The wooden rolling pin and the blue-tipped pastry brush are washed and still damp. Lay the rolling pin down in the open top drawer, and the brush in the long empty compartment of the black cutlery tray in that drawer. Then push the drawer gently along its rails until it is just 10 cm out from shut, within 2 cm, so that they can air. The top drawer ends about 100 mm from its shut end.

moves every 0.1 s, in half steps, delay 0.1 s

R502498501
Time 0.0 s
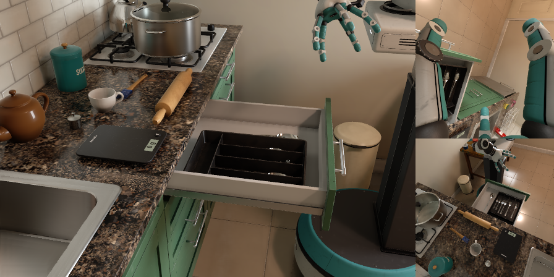C531 R595599542524567429433458438158t500410647i585472647m553573647r447573647l415472647e642477595

R502502501
R503514502e500516500
R502530504e502532501
R500542503e497542500
R502550501e488544499
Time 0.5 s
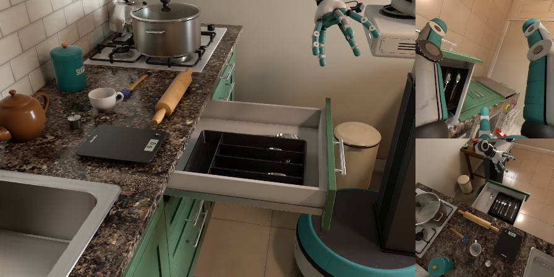C531 R595604542524567429433458438158t500410647i585472647m553573647r447573647l415472647e642480595

R502548501e491542498
R502540501e500540500
R500536503e503540500
R503538502e502540501
R502540501e500540500
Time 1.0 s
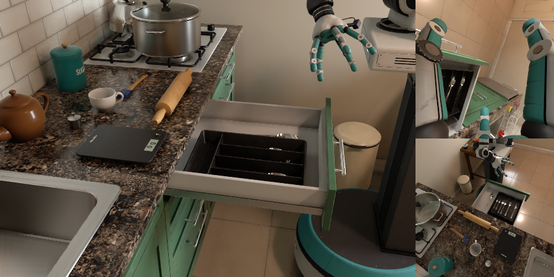C531 R595616542524567429433458438158t500410647i585472647m553573647r447573647l415472647e640492595

R502540501e500542500
R500538503e503542500
R500532503e509540502
R502518501e514530501
hold
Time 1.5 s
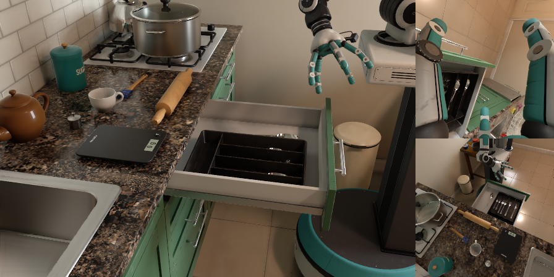C531 R595626542524567429433458438158t500410647i585472647m553573647r447573647l415472647e641503595

hold
hold
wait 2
Ri501500499l499500499
Ri508498496l492498496
Ri516495491l484495491
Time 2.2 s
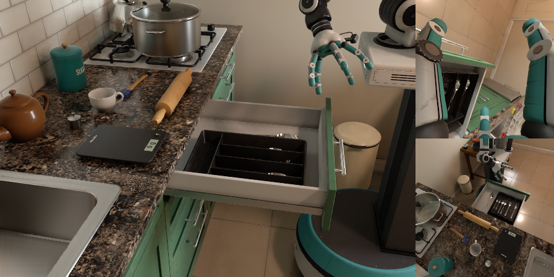C531 R595626542524567429433458438158t500410647i586472647m553573647r447573647l415472647e642505595

Ri520493489l480493489
Ri518494488l482494488
Ri513496490l487496490
Ri505498495l495498495
hold
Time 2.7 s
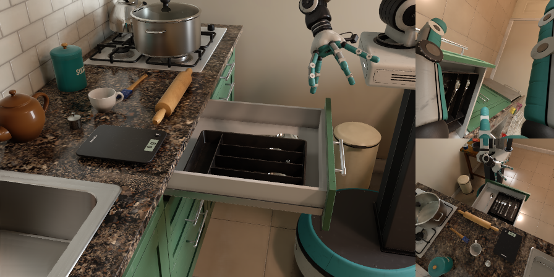C531 R595626542524567429433458438158t500410647i608465633m553573647r447573647l392465633e642505595

Ri504499496l496499496
R498498503i504499496l496499496
R491498505502502501500i504499496l496499496
R477496510504504501500t500502501i505498496m499499501r501499501l495498496
R460494512506506502500t500506502i503499497m497495502r503495502l497499497
R444492517509508502500t500503500i504499496m499498500r501498500l496499496
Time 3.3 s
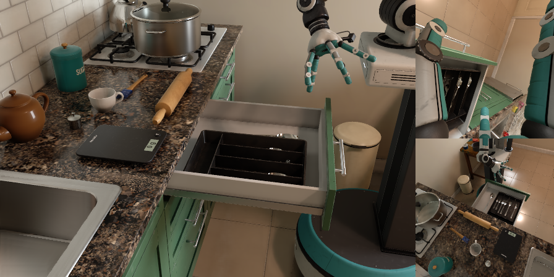C531 R591626543522568430432459439158t500411647i610464632m553572647r447572647l390464632e642505595

R429490521512510501500t500508502i501500499m496494502r504494502l499500499
R418488525513514503500t500497499i502499498m501502499r499502499l498499498
R411488527513514503500t500500499m500500499r500500499
R411488527515514504500t500505501i499500501m497497501r503497501l501500501
R411490527516516502500t500499499i501500499m501501499r499501499l499500499
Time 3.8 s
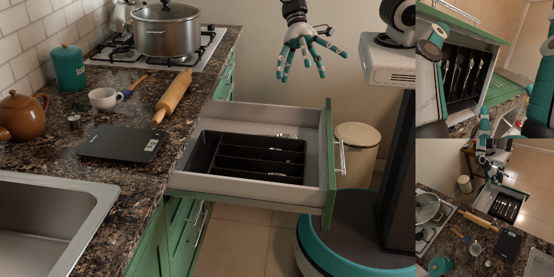C531 R569624549514576437426465442155t500415647i612463630m550569648r450569648l388463630e636506596

R411490527516516502500t500501499m500500499r500500499
R411490527516516502500t500501498i501500499m499499498r501499498
R411492527516518502500m498498499r502498499
R411494527515518504500t500504500m498497500r502497500
R409494526516518505500t500504500m497496500r503496500
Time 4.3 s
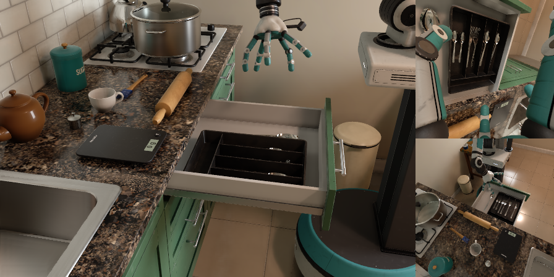C531 R544622557504585447418472449148t500419646i613463629m548567647r452566647l387463629e626509595

R412494526518520503500t500503500m497496500r503496500
R412496526518522503500t500502500m497496500r503496500
R412500526516524505500t500502500m498497500r502497500
R412502526516524505500t500502500m497496500r503496500
R412502526516526505500t500503500m497496500r503496500
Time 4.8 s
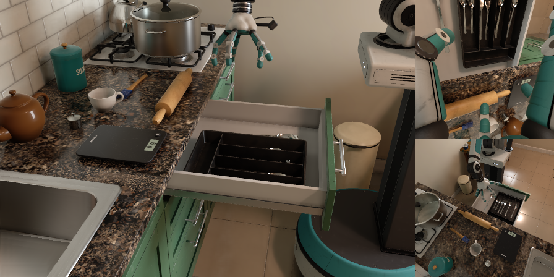C531 R519622564492592462410477462136t500424647i613463629m544561647r456561647l387463629e614514594

R412504526518528506500t500503500m497496500r503496500
R415508525517530508500t500503500m497496500r503496500
R419512523515530509500t500506500m497496500r503496500
R424516523515532509500t500508500m497496500r503496500
R430520519515532509500t500510500m497496500r503496500
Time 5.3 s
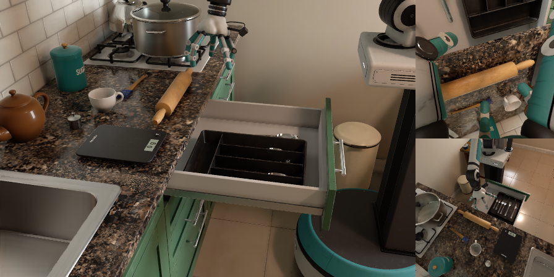C531 R494625570480596480404476484122t500430647i613463629m540555647r460555647l387463629e602523592

R437524517514532508500t500508500m497496500r503496500
R445530516513532510500t500507500m497496500r503496500
R453532515511532511500t500506500m497496500r503496500
R461532511510530510500t500506500m497496500r503496500
R472528506508524509500t500505500m497496500r503496500
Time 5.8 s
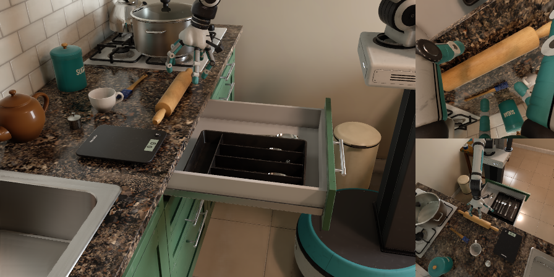C531 R478633575469595499405469509105t500442647i613463629m536550647r464550647l387463629e592532589

R482522504507518508500m497496500r503496500
R490514503504512505500m497496500r503496500
R498508503502508504500t500510498i498501502m495493499r505493499l503501503
R500502503t500501500i501500500m500499500r500499500l500500501
Rm500500501r500500501
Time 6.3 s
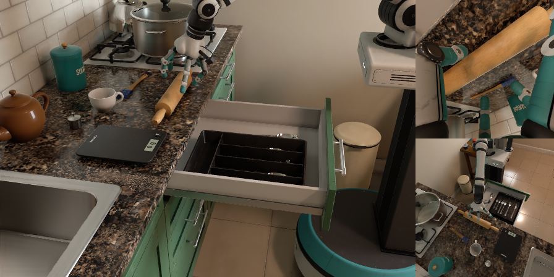C531 R474638576465593508409464520088t500450646i612464630m531543646r469543646l388464630e588537586

Rt500495501m501501501r499501501
hold
Rl498499498
Rl498499498
R506496502
R508494503
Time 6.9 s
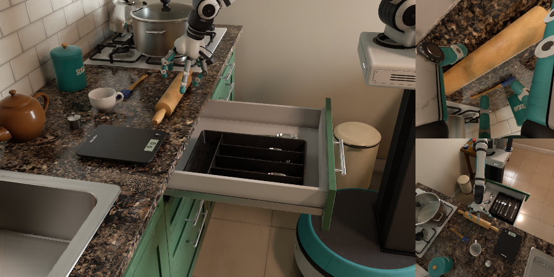C531 R474638576465593508409464520092t500446647i612464630m532544647r468544647l387463629e588537586

hold
hold
hold
R499504502
R495514504t500502500m499498500r501498500
R489526504t500504499i501499499m498497499r502497499l501500501
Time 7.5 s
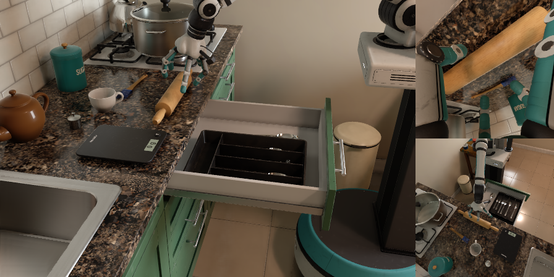C531 R474638576465593508409464520092t500446647i612464630m532544647r468544647l387463629e588537586

R486536505t500512498i499500501m494492498r506492498l503501503
R484544505t500502500i501499499m498498500r502498500l500501500
R482548507t500500501l500500499
R485542506t500498501m500500501r500500501
R489532504t500501500i501500499
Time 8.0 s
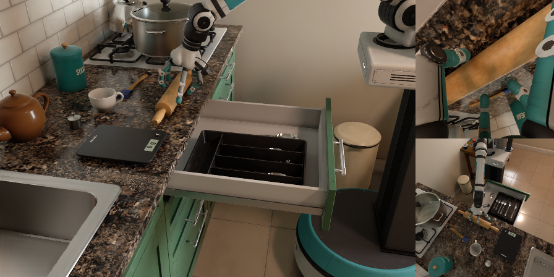C531 R469649577465593508409464520081t500452646i612463630m528539646r472539646l389464631e582545586

R495518504t500505500m497496500r503496500
R499510502t500505500m497496500r503496500
Rt500505500m497496500r503496500
R502500501t500505500m497496500r503496500
Rt500505500m497496500r503496500
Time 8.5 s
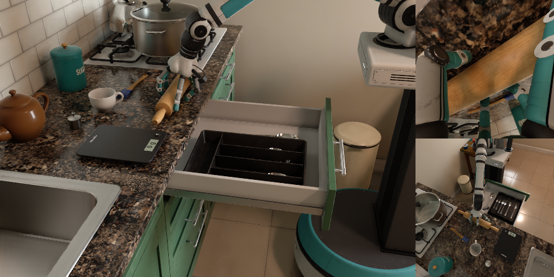C531 R467654577465593508409464520072t500457646i611464631m526536647r474536647l391464633e580549586

Rt500504500m497496500r503496500
Rt500505500m497496500r503496500
Rt500504500m500499500r500499500
Rt500504500
Rt500506498i501500499m496494498r504494498l496499497
Rt500518492i499501501m488483493r512483493l499500499
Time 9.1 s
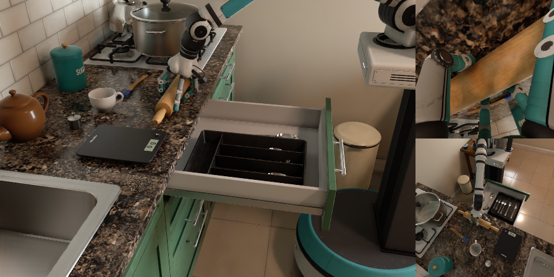C531 R467654577465593508409464520062t500464647i611464631m523532647r477532647l391464633e580549586

Rt500529484i496502504m482475486r518475486l502501502
R503496502t500532482i494502505m482474485r518474485l506502505
R503488502t500532482i493503506m485474486r515474486
R502480501500500500500i493503506r513474487l506503505
R502466501m488473487l506503505
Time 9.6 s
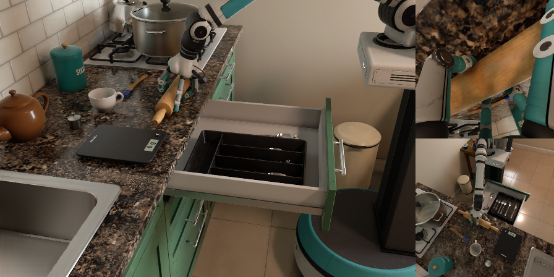C531 R467654577465593508409464520054t500466646i607464634m518530646r482530645l392464634e580549586

R506456502500498500500i494503505r512473487
R516448502500494497500
R526452502499488494500i495504504m489472486r511473487l506504505
R536464503501482493500
R548478504502476491500
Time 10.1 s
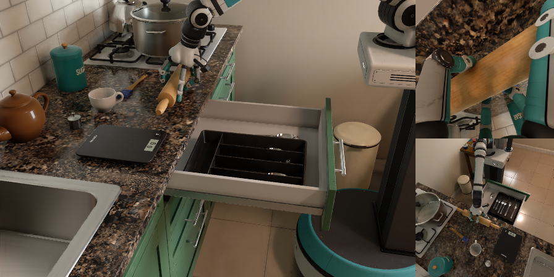C531 R470645577467594506407466516054t500466646i604464636m518530646r482530646l395463635e583543587

R555490504503472490500i494504504m490471486r510472486
R560496504503470487500
R563500503503468487500
R563500503503468487500t500532482i494505504m491471486r509472487l506504505
R565500505503468487500
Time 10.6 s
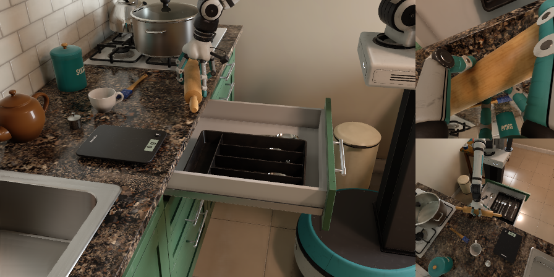C531 R484643578475597501404475490054t500466646i602464637m518530646r482530646l396463636e590534589

R565500505503468487500
R563500503503468487500i494505504m492471487r508471487l504504504
R563500503503468487500
R563500503503468487500
R563498503503468487500
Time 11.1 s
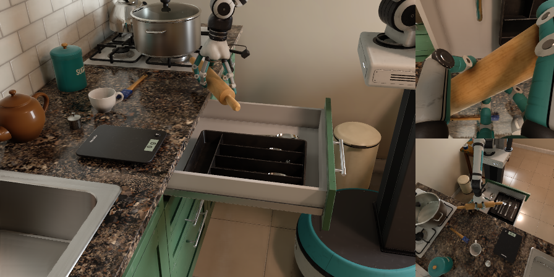C531 R501645578487599497409487460054t500466646i600464638m518530646r481530646l397463637e595528590

R563500503501468486500t500533481i495505504m493470487r507471487
R563500503501468486500
R562500505503470487500
R562498502501468488500i494505504m494470487
R564500502503468487500
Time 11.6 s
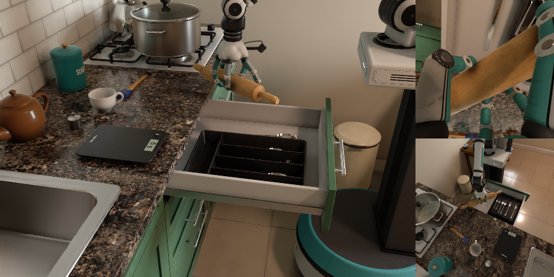C531 R518646579500600498424499435054t500466646i600464638m518530646r481530646l397463637e601524591

R563500503503468487500r506471487
R563502503503468487500
R562502502503468487500m495470487r505471488
R562500502503468487500
R563500503503468487500t500533480m496469487
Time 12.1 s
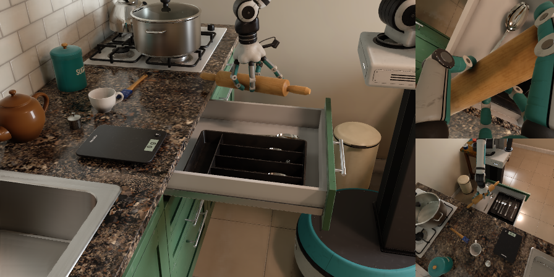C531 R535648579512599502448508415054t500466646i598464639m518530646r481530646l397463637e605520590

R562500502501470488500
R559500502501470488500
R550498504503474490500t500532482m497469487r504470487
R540498503502480491500
R529498502501486493500
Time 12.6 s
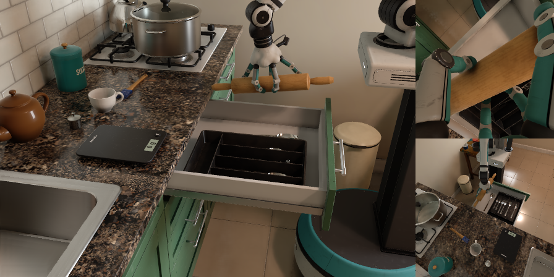C531 R551649580521597509475514404054t500466645i598465639m519530646r481530646l398463638e610517589

R519498502501492496500
R510496500
Rm498469487r503470488
hold
hold
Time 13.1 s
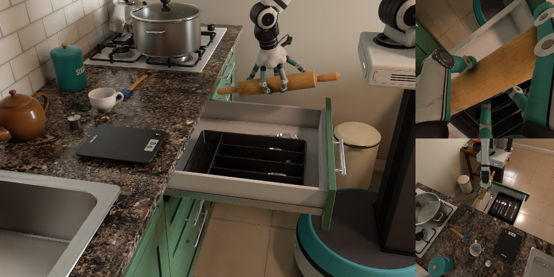C531 R555649580524596511482515403054t500466645i598465639m519530646r481530646l398463638e611517588

R500502503m499468487r502470488
R499512502
R499526502
R497538500
R495550504m500468487r501470488
R492558504500498503500
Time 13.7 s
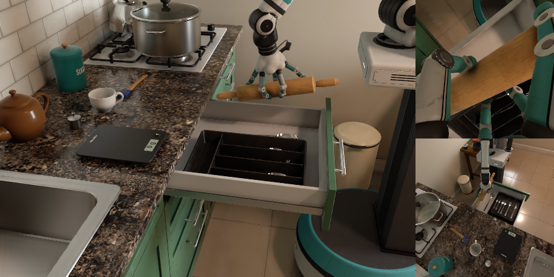C531 R554655580524596511482515403054t500466645i598464639m519530646r481530646l398463638e607519587

R486560505
R481554505499500504500
R471546508501500506500t500531482m501468487r500470488
R465538509502500507500
R461532508502500507500
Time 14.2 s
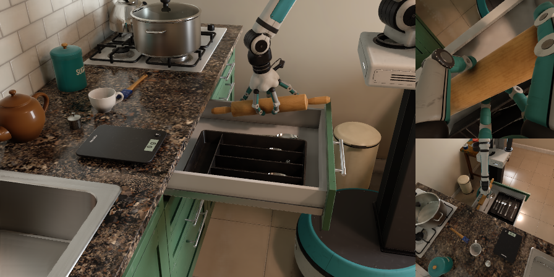C531 R549671581522597511482515403054t500466645i598464639m519530646r481530646l398463638e595529586

R460528509501500508500
R461526511501500508500m502468487r499470488
R466526512503500510500
R470528510503500512500
R477526507502500514500
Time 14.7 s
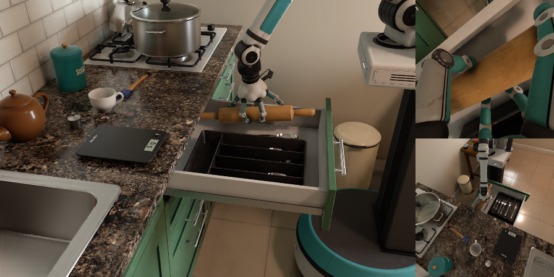C531 R538681584515598513481516403054t500466645i598464639m519530646r481530646l398463638e588537586

R482524504503500512500m503468487
R488520503501500511500
R492516501501500508500
R495512504501500506500m504468487r498469488
R499506502501500506500
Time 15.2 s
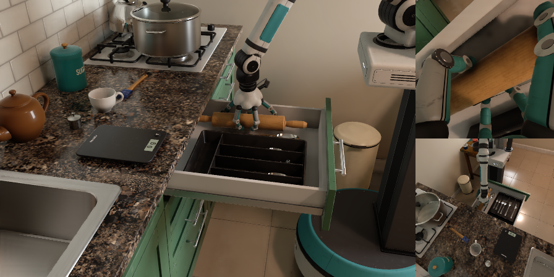C531 R532688585505599515480516403054t500466645i598464639m519530646r481530646l398463638e585541585

R502502501
hold
hold
hold
R504498505t500517493i498503502m499483495r503485495l500502501
Rt500499500i500500501m500499500r500499500l499500500
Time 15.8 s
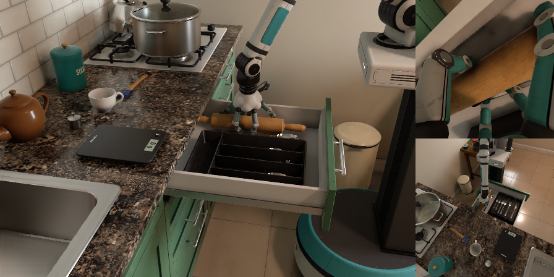C531 R532690585503599516479516404054t500466645i598464639m519530646r481530646l398463638e584542585

Ri499500500m501500500r499500500
R503498502i500501500m501500500r499500500
Rt500499499i500501500r499499499
Rm501499499r499499499
R504498505t500494499i501500500m504502499r496502499
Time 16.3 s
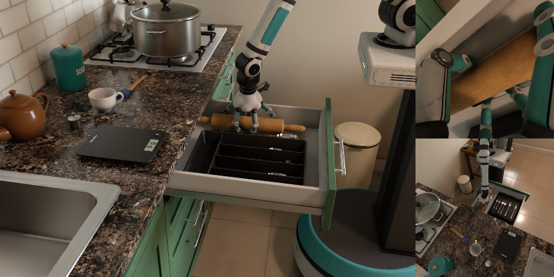C531 R532690585503599516479516404059t500465646i598464639m520533647r480533647l398463638e584542584

Rt500491500i508500495m506504499r494504499l497501499
Rt500488501i511500493m507503500r493504500l491500493
Rt500489501i511500493r495502500l493501495
R506498505t500490502i507499494m501500501r499500501l492499493
R506492505t500491501i504500497
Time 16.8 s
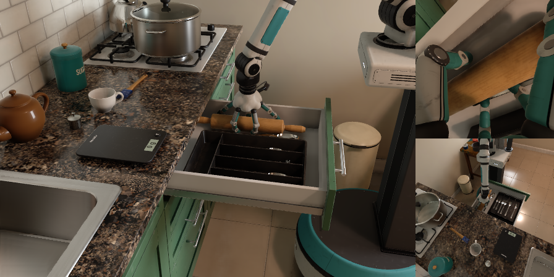C531 R531690584503599516479517404073t500457646i610464632m527536646r473537646l392464633e584542584

R505480504i502500498m499499500
R504464501i502500499r501499500l498500498
R502444497t500497501
R500426490t500503501i503499497
R498414486t500506500i503499497
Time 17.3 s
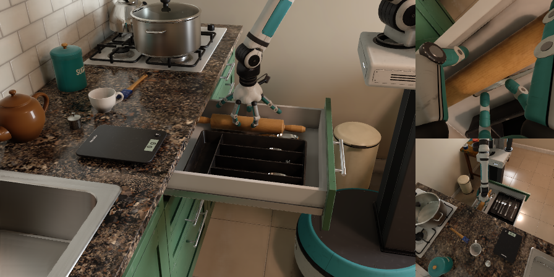C531 R531681584503599515479516403077t500449647i611464631m526536647r474536647l388464629e588537585

R498406486t500506499i502499498
R500408487
R501420488
R503442492t500501500
R502462497
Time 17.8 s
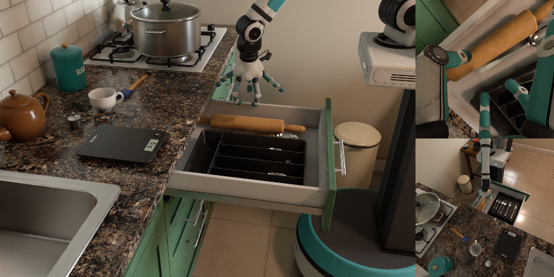C531 R531658580503599515479515403073t500455646i613463629m526536647r474536647l388464629e600525586

R501478498
R500490500
hold
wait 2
Rt500498501m501502501r499502501
Rt500487504m508511503r492511503
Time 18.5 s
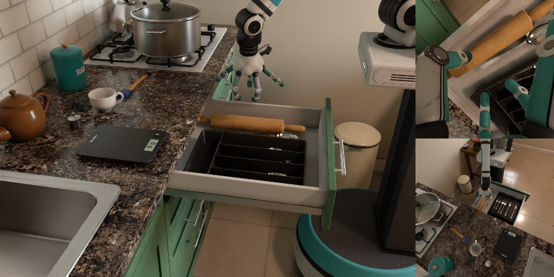C531 R531654579503599515479516403072t500456647i613463629m526536647r474536647l388464629e602523586

Rt500470503m517524503r483524503
Rt500463500m522531500r478530500
Rt500468497m520527497r480527497
hold
Rt500492497
